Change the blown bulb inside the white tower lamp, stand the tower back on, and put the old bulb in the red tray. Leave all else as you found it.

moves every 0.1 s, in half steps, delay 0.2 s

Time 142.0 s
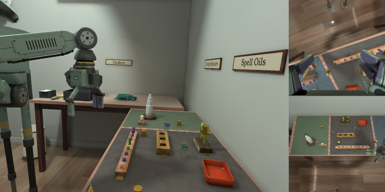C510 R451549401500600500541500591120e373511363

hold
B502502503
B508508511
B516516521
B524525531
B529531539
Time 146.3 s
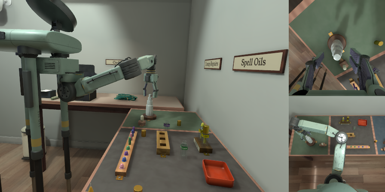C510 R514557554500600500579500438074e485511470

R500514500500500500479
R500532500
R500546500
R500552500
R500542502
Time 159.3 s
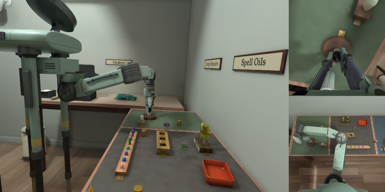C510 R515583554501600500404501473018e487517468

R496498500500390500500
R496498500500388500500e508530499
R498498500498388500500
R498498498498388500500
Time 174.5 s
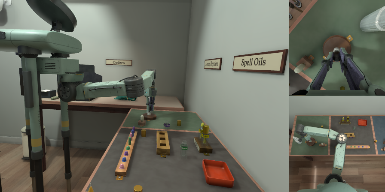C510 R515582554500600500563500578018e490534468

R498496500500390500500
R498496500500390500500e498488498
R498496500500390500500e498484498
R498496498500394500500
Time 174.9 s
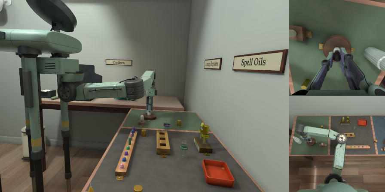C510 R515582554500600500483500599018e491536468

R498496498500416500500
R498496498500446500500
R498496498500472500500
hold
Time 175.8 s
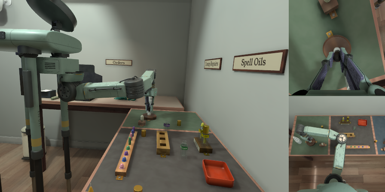C510 R515582554500600500413500550018e491535468

R498498498500520500510
R498496498500544500509
R498498500500572502500
R500500500500596502500
R500500500500606500500
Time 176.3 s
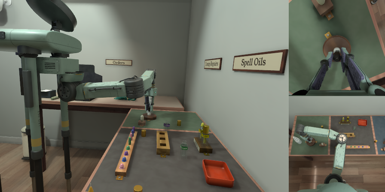C510 R515581554500600500422500563026e490534468

R500500500500610500500
R500500500500612500500
R500500500500610500500
R500500500500610500500
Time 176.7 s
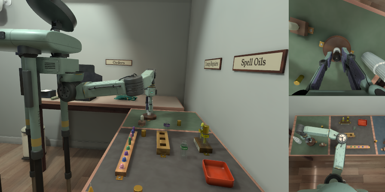C510 R514581554500600500489500599027e490531468

R500500500500610500500
R500500500500610500500
R500500500502610500500
R500500500502610500500
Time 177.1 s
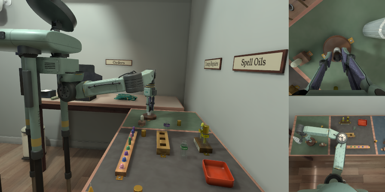C510 R515581554500600500566500575027e489527468

R500500500500610500500e498490502
R500500500500612502500
R500502500500612500500
R500500500500610500500
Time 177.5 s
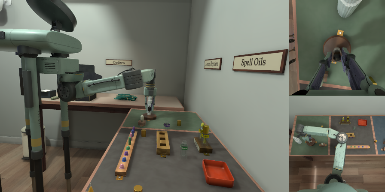C510 R515581554500600500600500502027e489524468

R498500502502608500500
R500500500500612500500
R500500500500612500500
R500500500500610500500
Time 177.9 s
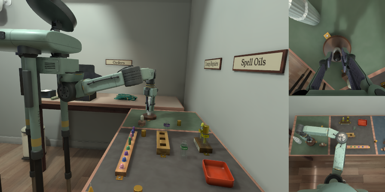C510 R514581554500600500576500435027e487520468

R500500500500612500500e500498500
R500500500500610500500
R500502500500608500500e496490500
R500500500500610500500e502508500
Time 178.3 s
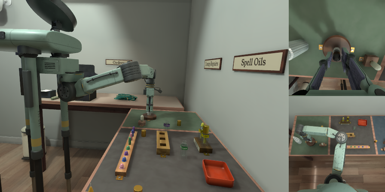C510 R514581554500600500490500400027e486516468

R500500500500608500500
R502502500500612500500e496490500
R500498500500606500483
R498500500500584500500
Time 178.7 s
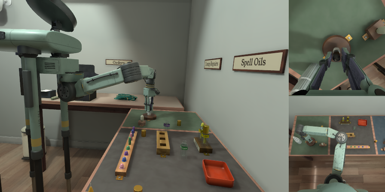C510 R514582554500600500420500440027e486516468

R500500500500550500500
R500500500500508500500
R498500498500468500500
R498500498500430500500
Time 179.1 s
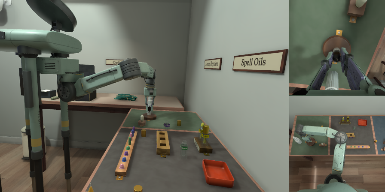C510 R515582554500600500400500497019e485512469

R498500498500402500500
R498498498500390500500
R498498498498388500500
R498500500498388500500
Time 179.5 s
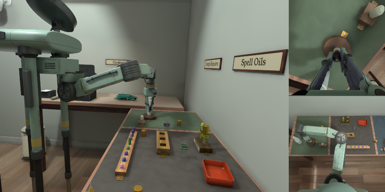C510 R515582554500600500411501454018e486515468

R498500500498388500500
R500500498500390502500e508530495
R500500498500388502500
R500500498500388500500
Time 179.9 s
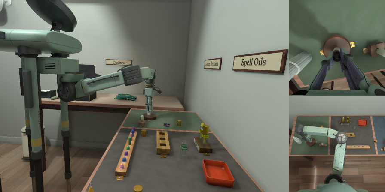C510 R515581554501600500475500403018e487520468

R500500500500390498500
R500500500500392500500
R500498500498388500500
R500498500500388500500
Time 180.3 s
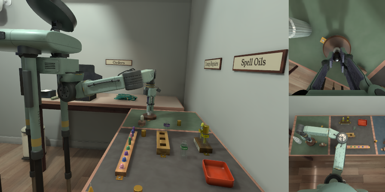C510 R515581554500600501555500417018e489525467

R500500500500388500500
R500500500500392500500
R498500500500392500500
R500500500500392500500e504520502
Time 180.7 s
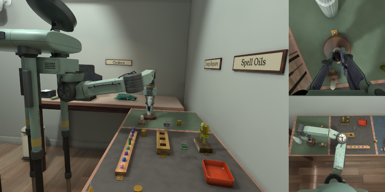C510 R515581554500600500599500487018e490529468

R500500500500390498500
R500498500500388500500
R500498500498392500500
R500500500500390500500
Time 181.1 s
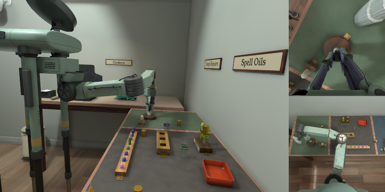C510 R515581554500600500576500564018e490532468

R500500500500388500500
R500498500500388500500
R498498500500392500500e498488498
R498500500500390500500
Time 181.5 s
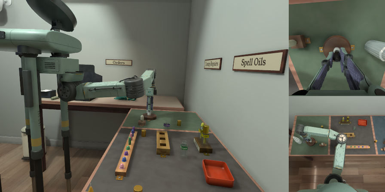C510 R515581554500600500503500600018e491534468

R498500500500394500500
R498500500498418500500
R500500500498446500500
R498500498500472502500
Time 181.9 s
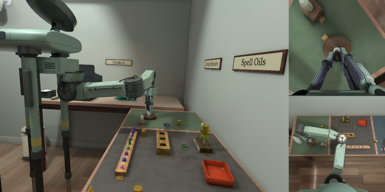C510 R515581554500600501429500571018e490534468

hold
hold
R498500500
R498496500
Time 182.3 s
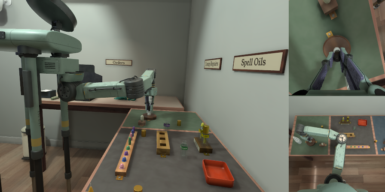C510 R515581554500600501414500550018e491535468

R498480500
R498458498
R502434496500508500500
R505418490500518500500e488436501
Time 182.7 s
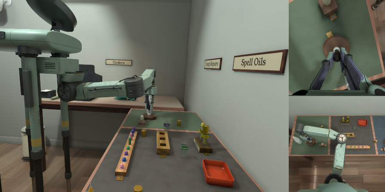C510 R514579554500600500414500550018e491534468

R511420463500532498500e476422478
R519436432500544498500e468440448
R523466412500550496500
R528488399499558492500
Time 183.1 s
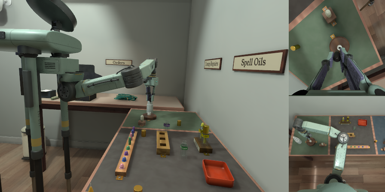C510 R516561549501600500424501565018e488521466

R530500395501564488500
R530500395503566486500
R530500395503570484500
R530500395505574482500
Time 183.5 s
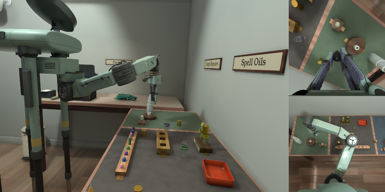C510 R522558530506600500454503589018e479516450

R530500399508576479500e448510430
R530500397512578479500e446518432
R530502397516580479500
R530500399520580476500
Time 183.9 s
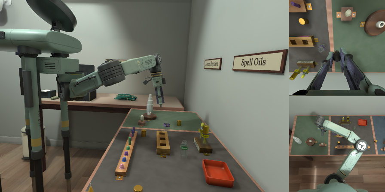C510 R529558504522598497517499599018e468516434

R530500397524580476500
R530500395526582476500
R530500397530582474500
R528500399532578473500
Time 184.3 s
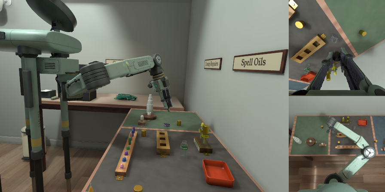C510 R536559481536593495569477569018e455519421

R528500397536578475500
R528500397538576475500e447526468
R530500395542576475500
R530500395544572476500
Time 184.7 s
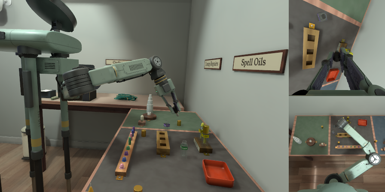C510 R542559461548587493587454519018e442524411

R530500397544568478500
R528500397544566478500
R528500395547564480500
R528500397545560484500
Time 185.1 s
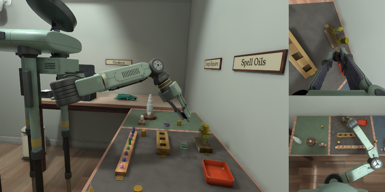C510 R549559436559580491566445449018e433532406

R528500397543556488500
R530502395543554490500
R528508401540548493500
R530516405536546493500
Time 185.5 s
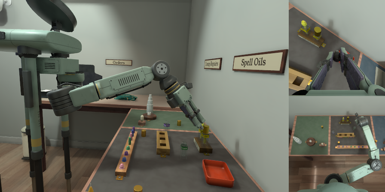C510 R555559412563577491529465411018e431540405

R532542419532542493500
R531568439528536494500
R527582464522526496500
R523582484514516497500
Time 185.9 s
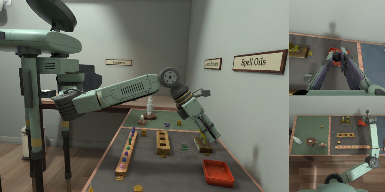C510 R562565393563577491496491400018e436544406

R516564499506508498500
R510542501
R504520502
hold
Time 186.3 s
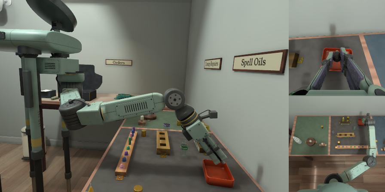C510 R566581389564576491485501401018e440553408

hold
hold
R500512498
R500526496
R500532496
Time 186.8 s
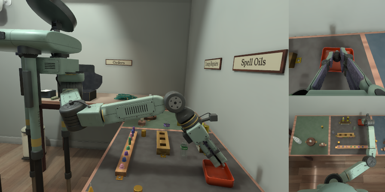C510 R567583389564576491485500401018e440554408

R500526498
R498518500
R498512500500500502520
R500506500
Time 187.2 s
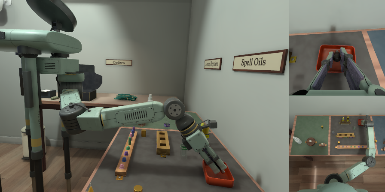C510 R567588389564576491485500401018e439557408

hold
hold
hold
hold
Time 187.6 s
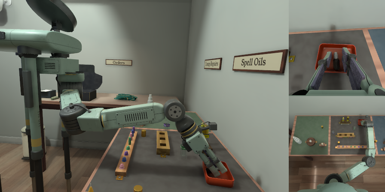C510 R567590389563577491485500401035e439558408

hold
hold
hold
R494482500500500500504
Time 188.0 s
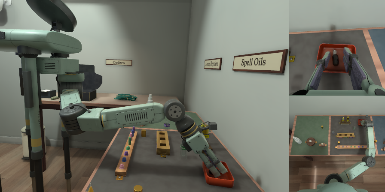C510 R567590389563577491485500401038e439558408

R488458503
R482432503
R476416506498500500500
R469410519492492503500
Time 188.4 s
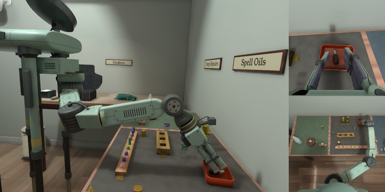C510 R565584389563577491485500401042e438556408

R463414537487480507500e483458491
R459438563477468514500
R457470586469456517500
R456492596464446521500
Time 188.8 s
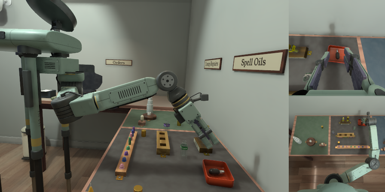C510 R558565395562578490495492400042e434547405

R456502600462440523500
R456506600462434525500
R456506600462428525500
R456506604462420527500
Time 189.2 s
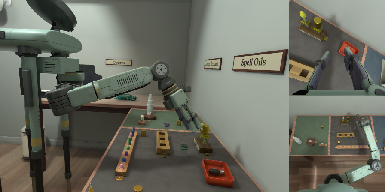C510 R548563416553584491537467413042e430540404

R458506602462418527500
R456506602464412527500
R456506602466408527500e531478516
R456504604470406526500
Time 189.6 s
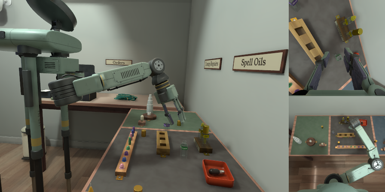C510 R538564438541591493583460462042e432532405

R456504606472402526500
R456504604476402526500
R456504602480404524500
R456504604484402523500
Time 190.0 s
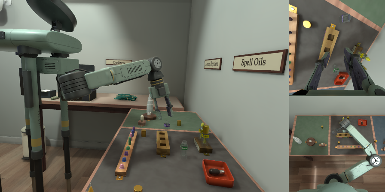C510 R528565460527596496591476535042e439527409

R456504602488406521500
R458504600491412519500
R456504600493414519500e550476542
R458504598495420516500e548474544
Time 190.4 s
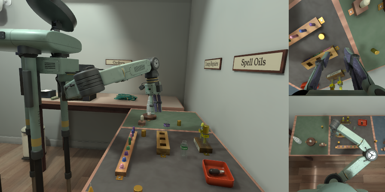C510 R519565479515599498554494584042e450525416

R458504600499424512500
R458510602501430510500
R459520594501440508500
R466540575500450504500
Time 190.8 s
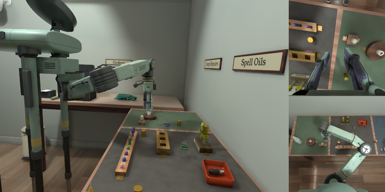C510 R508566504503600500487501599042e462522425

R478558552500462502500
R490554525502480500500
R497540508
R500522500
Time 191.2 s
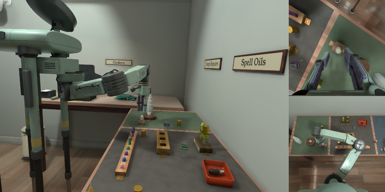C510 R502576519500600499455501589042e472526434

hold
hold
R500498500
hold
hold
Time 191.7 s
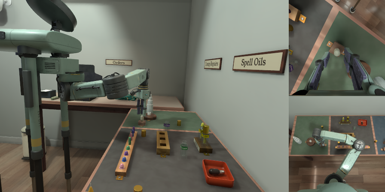C510 R502580519500600500454500589042e472530434

R502518500500500500488
R502534500
R502538500
R502532500
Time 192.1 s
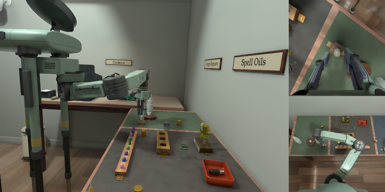C510 R502581519500600500454500589042e473530434

R500520500
hold
hold
R500500500500500500480
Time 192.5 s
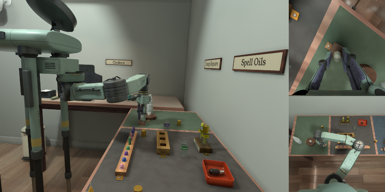C510 R502588519500600500454500589030e473534433

R500500500
hold
hold
hold
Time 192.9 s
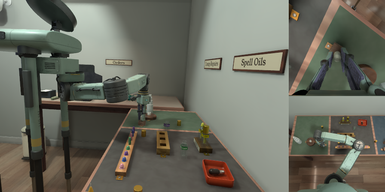C510 R502588519500600500454500589019e473534433

hold
hold
hold
R500484500
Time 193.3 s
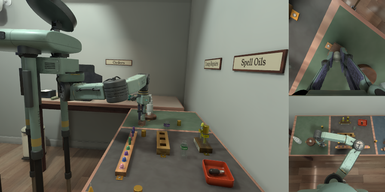C510 R502588519500600500454500589018e473534433

R500464500
R502444506500498500500
R505434516500494500500
R515438539498486500500
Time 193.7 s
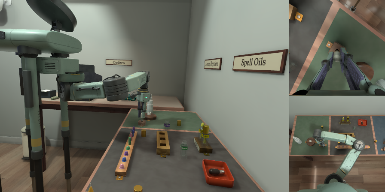C510 R502583519500600500454500589018e473532434

R523450566498476500500
R529474582500468500500
R531494588500462500500
R533502590500460500500
